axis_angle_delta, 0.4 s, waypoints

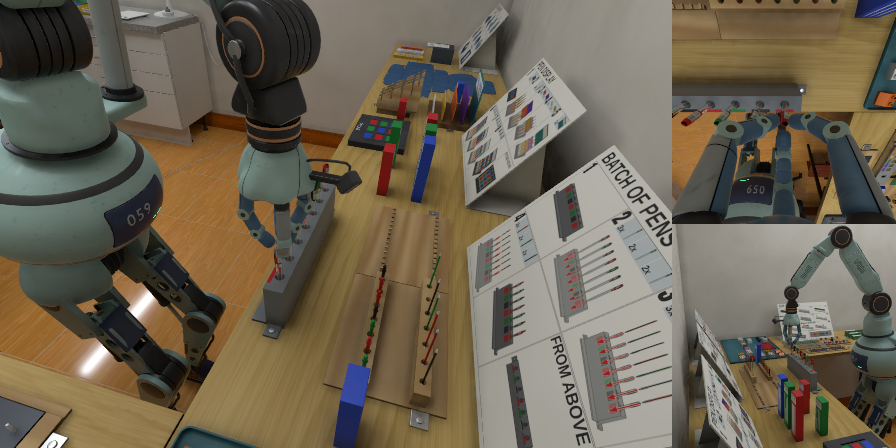R 402 -113 938, 0 0 -100, -51 -86 0, 13, tips 0 -15 147, 12 7 146, -13 7 146. Base. Camera 548 -459 1270, -15 77 -62, 97 24 6

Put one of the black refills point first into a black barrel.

position: 2.0 0.3 2.0; rotation: 0.43 -0.74 -0.51 0.3; gripper: 1.3; thumb: 0.0 0.0 0.0; index: 0.0 0.0 0.0; middle: -0.1 0.0 0.0
base: 0.0 0.0 0.0
